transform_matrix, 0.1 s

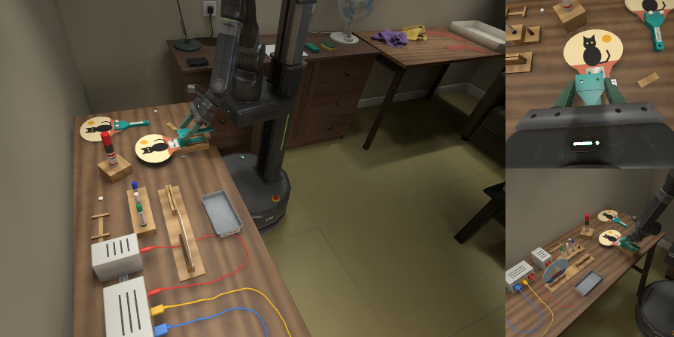R 419 173 91, 66 -7 -75, -12 -99 -1, 55. Base. Camera 720 1051 781, -42 -59 -69, -86 51 9
matrix: 0.740 -0.118 0.662 0.419 -0.097 -0.993 -0.069 0.173 0.665 -0.013 -0.746 0.091; gripper: 0.055
base: 0.000 0.000 0.000

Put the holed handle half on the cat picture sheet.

matrix: 0.738 -0.138 0.660 0.410 -0.102 -0.990 -0.092 0.163 0.667 0.001 -0.745 0.081; gripper: 0.045
